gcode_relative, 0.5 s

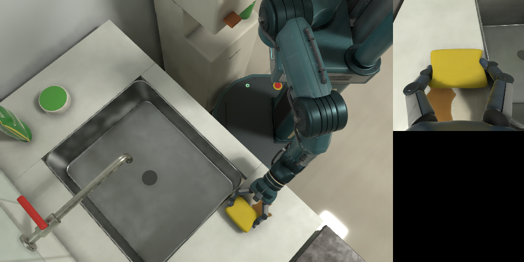R 212 508 821, 57 58 -59, 71 -70 0, 75, tips 0 -48 122, 10 41 123, -10 42 123. Camera 363 597 1849, -1 -31 -95, -100 -1 1

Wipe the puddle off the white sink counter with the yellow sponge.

G91 G1 X-48.8 Y-46.5 Z0.2 A-0.8 B0.5 C0.0 S60.1
